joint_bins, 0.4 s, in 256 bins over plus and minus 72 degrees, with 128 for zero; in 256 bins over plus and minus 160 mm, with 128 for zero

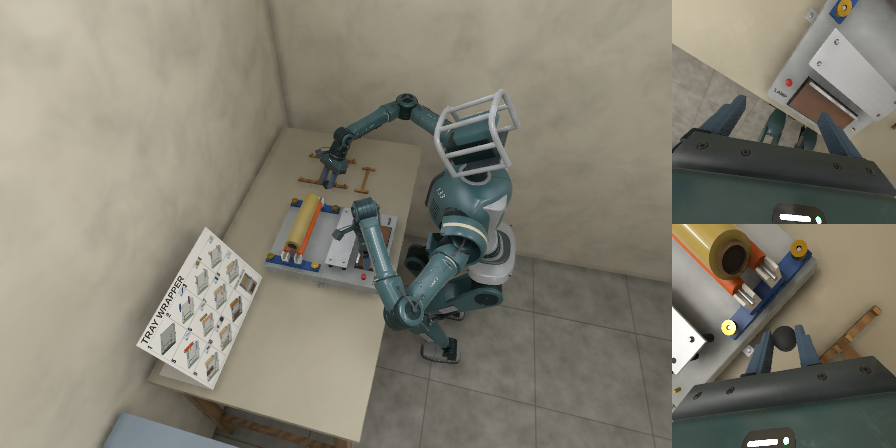R joints 98 35 -97 88 -82 60 -5, 568 -85 104, 27 39 -88, 83 -56 0, 31. L joints 109 70 -76 123 -66 113 -99, 326 290 225, 1 0 -100, 39 -92 0, 100. Torso joints 288. Base. Camera 155 1038 1334, 20 -59 -78, -96 -27 -5

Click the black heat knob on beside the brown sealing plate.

126 134 133 144 142 130 107 51 128 128 128 128 128 128 128 233 129 128 128 128
